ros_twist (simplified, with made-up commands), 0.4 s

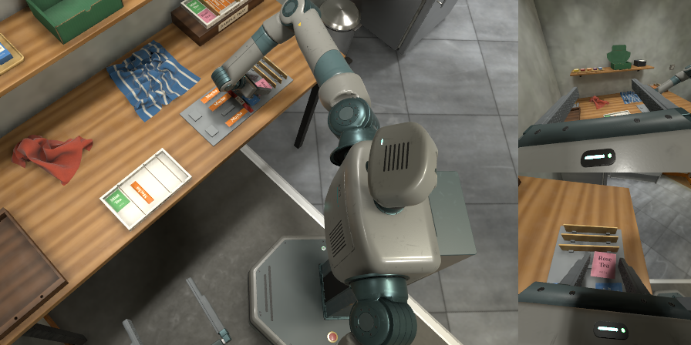R 248 -702 38, -57 -42 -71, -59 81 0, 68. L 525 195 589, 51 -86 -7, -85 -52 11, 128. Base. Camera 409 314 1496, -9 -40 -91, -100 4 8

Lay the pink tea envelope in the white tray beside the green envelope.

right_twist: {linear: {x: -0.001, y: -0.001, z: -0.002}, angular: {x: 0.00, y: 0.00, z: 0.00}}
right_gripper: {position: 0.065}
left_twist: {linear: {x: 0.000, y: 0.000, z: 0.000}, angular: {x: 0.00, y: 0.00, z: 0.00}}
left_gripper: {position: 0.128}
cmd_vel: {linear: {x: 0.000, y: 0.000}, angular: {z: 0.000}}
